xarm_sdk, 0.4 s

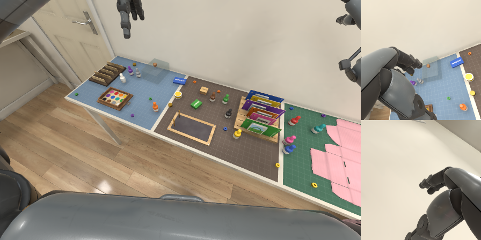R 664 -422 504, 98 -7 -16, 17 70 70, 96, tips 17 -13 122, 29 106 123, 6 107 125, -13 40 67. L 553 169 475, 0 0 -100, -100 0 0, 96, tips 17 13 122, 29 -106 123, 6 -107 125, -18 -107 121. Base. Head 4 56. Camera 121 5 640, 56 4 -83, 7 -100 0
right.set_servo_cartesian([663.8, -422.2, 504.4, 103.2, 44.4, 95.3])
right.set_gripper_position(850)
right.move_thumb(16.9, -13.0, 121.8)
right.move_index(29.1, 106.0, 123.5)
right.move_middle(5.6, 107.0, 124.6)
right.move_ring(-13.1, 40.0, 66.5)
left.set_servo_cartesian([553.2, 169.4, 474.9, 180.0, 0.0, -90.0])
left.set_gripper_position(850)
left.move_thumb(17.0, 12.7, 122.0)
left.move_index(29.1, -106.0, 123.5)
left.move_middle(5.6, -106.9, 124.6)
left.move_ring(-18.0, -107.0, 121.0)
base.move(0.0, 0.0, 0.0)
head.move(3.9, 56.0)

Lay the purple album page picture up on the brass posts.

right.set_servo_cartesian([650.6, -505.2, 390.8, 129.4, -6.4, 95.7])
right.move_thumb(16.8, -12.7, 121.9)
right.move_ring(-13.0, 39.8, 66.8)
left.set_servo_cartesian([553.2, 169.4, 474.7, 180.0, 0.0, -90.0])
